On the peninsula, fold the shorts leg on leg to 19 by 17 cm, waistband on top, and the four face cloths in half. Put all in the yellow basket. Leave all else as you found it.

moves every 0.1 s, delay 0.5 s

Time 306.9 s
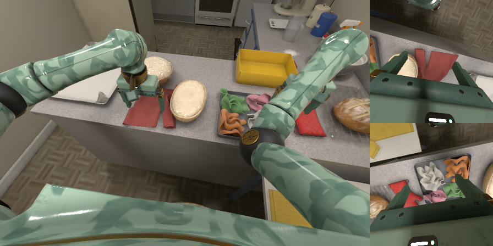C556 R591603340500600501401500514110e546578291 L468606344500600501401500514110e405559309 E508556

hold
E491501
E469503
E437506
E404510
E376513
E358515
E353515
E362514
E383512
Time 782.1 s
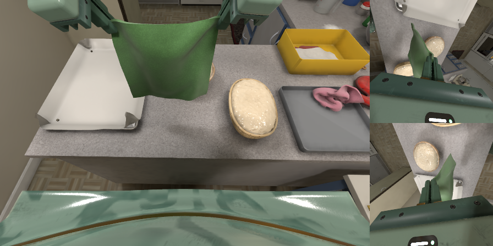C560 R521541335484586548504550413002e596523308 L468542332515585550496450587003e396531300 E500560

R504515488490501499500 L503515489491500501500
R506521485488501499500 L504520486488500501500
R507523483488501498500 L505522484488500501500
R507524482488501498500 L505524483488500501500
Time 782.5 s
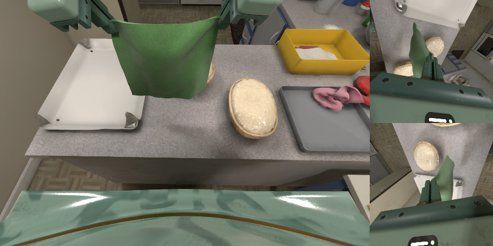C560 R521541335484586548504550413002e597523308 L468542332515585550496450587003e397531300 E500560

R506524482488501498500 L505524482488500501500
R504524482488500499500 L504523483487500500500e503511502
R503523482488500499500 L503522483488501500500e502513501
R502522483489500499500 L501522484489501500500e500512499
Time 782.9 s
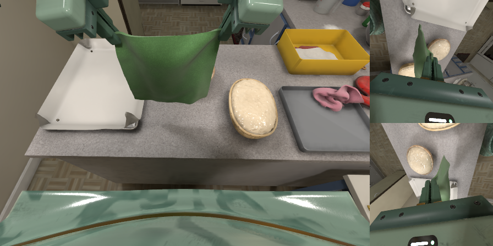C560 R523547331485591539503540408002e598524308 L469547329515590540496460591003e397531300 E500560

R501521484491500499500 L500521484491500500500e499512498
R500521484492500499500 L500521484492500500500
R500519485492500500500e501516500 L500519485492500500500
R501517487491500500500 L500517487492500500500
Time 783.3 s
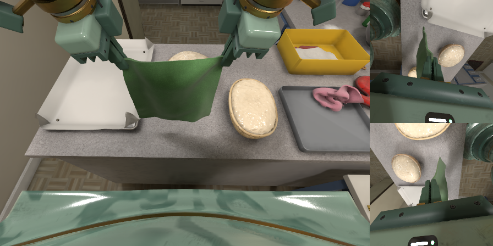C560 R525557324488596523503524403002e601527307 L471557322514596524496476597003e398534301 E500560

R501515489492500500500 L501515488492500500500
R500509492495500500500 L501509492
L500502497498500500500
hold
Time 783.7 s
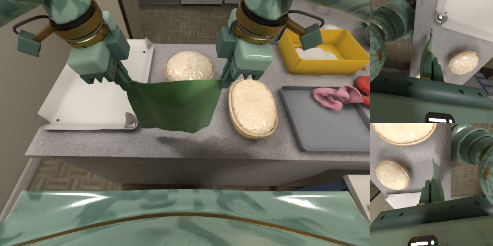C560 R526567317490599510503510401002e601532307 L471567315514598511497490599003e397540300 E500560

hold
hold
hold
hold
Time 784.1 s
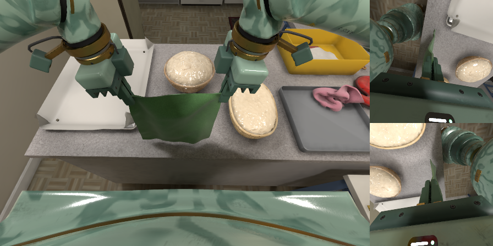C560 R526573313489599500503500400002e602537306 L471573311514599501497499600003e397543299 E500560

R499500500
hold
hold
hold
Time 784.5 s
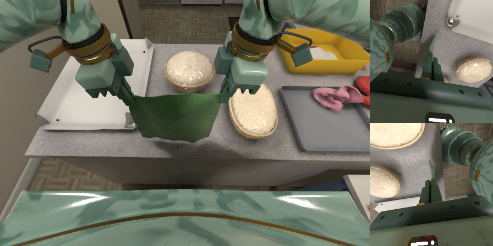C560 R526573312489599500503500400002e602537307 L471573311514599501497500600003e397543299 E500560

hold
hold
hold
hold
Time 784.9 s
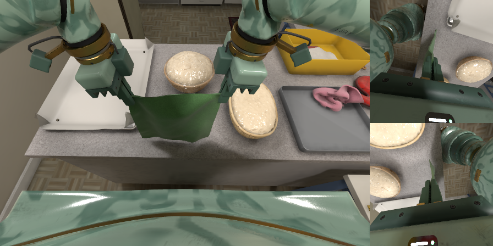C560 R526573313489599500503500400002e601537307 L471573311514599501497500600003e397543299 E500560

hold
hold
hold
hold
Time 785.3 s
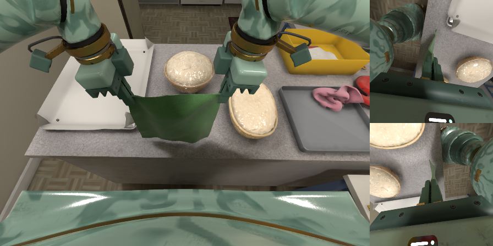C560 R526573313489599500503500400002e601537307 L471573311514599501497500600003e397543299 E500560

hold
hold
hold
hold
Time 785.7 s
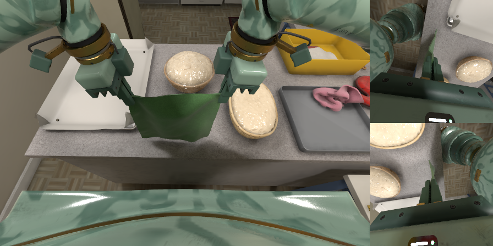C560 R526573313489599500503500400002e601537307 L471573311514599501497500600003e397543299 E500560

hold
hold
hold
hold
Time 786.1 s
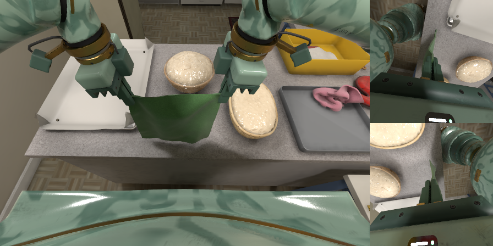C560 R526573313489599500503500400002e601537307 L471573311514599501497500600003e397543299 E500560

hold
hold
hold
hold
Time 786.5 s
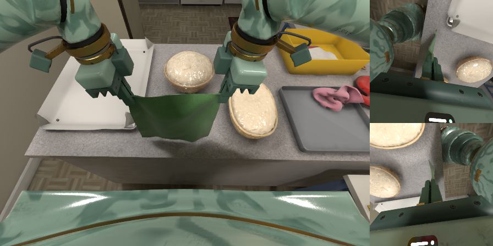C560 R526573313489599500503500400002e601537307 L471573311514599501497500600003e397543299 E500560

hold
hold
hold
hold
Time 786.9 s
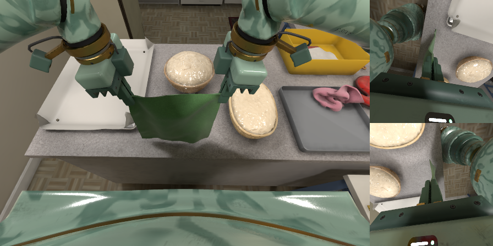C560 R526573313489599500503500400002e601537307 L471573311514599501497500600003e397543299 E500560

hold
hold
hold
hold
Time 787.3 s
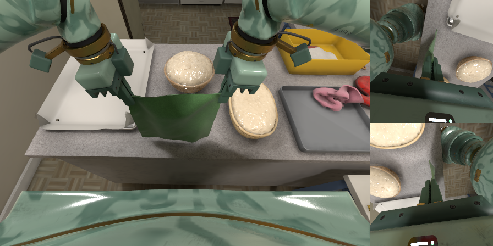C560 R526573313489599500503500400002e601537307 L471573311514599501497500600003e397543299 E500560

hold
hold
R500504500 L500504500
R500509501 L500509501
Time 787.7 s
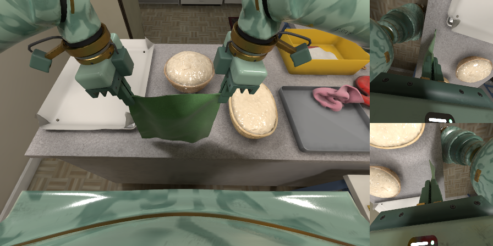C560 R526573313489599500503500400002e601537307 L471573311514599501497500600003e397543299 E500560

R500512501 L500513502
R500513503 L500513503
R500512506499500500500 L500512506499500500500
R500511510 L500510510498500500500
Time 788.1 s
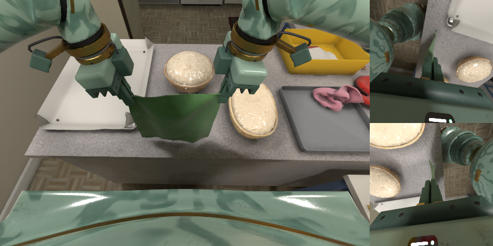C560 R526573313489599500503500400002e601537307 L471573311514599501497500600003e397543299 E500560

R500510515498500500500 L500510514497500500500
R500510517498500500500 L499510517e505513500
R500510517498501500500 L499511517499500500500
R500511515e495513500 L500511515499500500500
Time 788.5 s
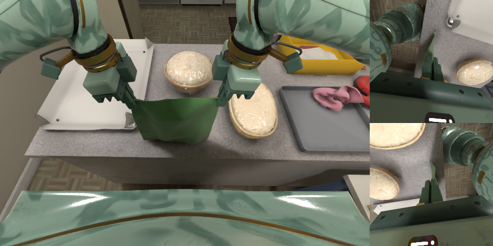C560 R526578314489599499503500400002e602540306 L471578312514599500497500600003e397547298 E500560

R500512514500500500500 L500512514
R500513515 L500512515
R499513516499500500500 L500513516499500500500
R499513516 L500514516
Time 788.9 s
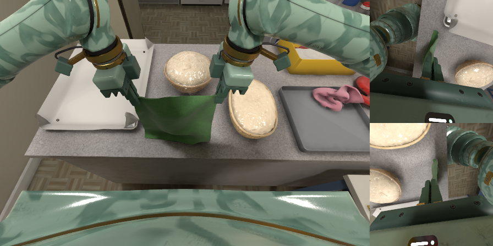C560 R526583320490599496503496400002e600545306 L471583318514599497497503600003e398551298 E500560

R500515516 L499515517
R500516517 L499515518
R500518519 L500517519
R499519520 L500519520
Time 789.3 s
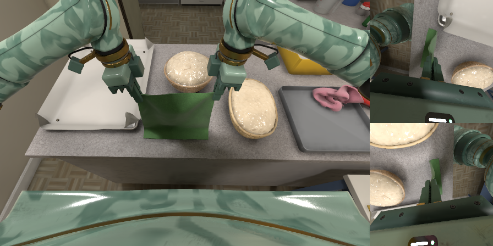C560 R526588327490599495503496400002e598550307 L471588325514599496497505600003e401556299 E500560

R499520521 L500520521e512518499
R499519521 L499519520
R500519519 L499519519
R500517518e487514499 L500518518
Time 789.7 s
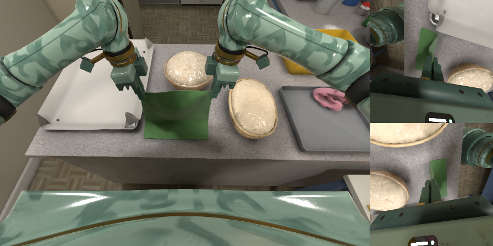C560 R525595334490599494503494400002e596554307 L471595333514599495497506600003e404561299 E500560

R500516516 L500516516
R499513514 L500512514
R500508508 L500507508
hold
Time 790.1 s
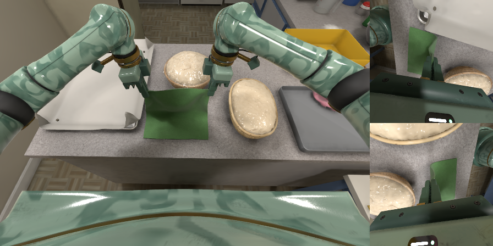C560 R525603343489599494503494400002e591560307 L470603341514599494497506600003e409567299 E500560

hold
R500499499 L500499499
hold
L500500500
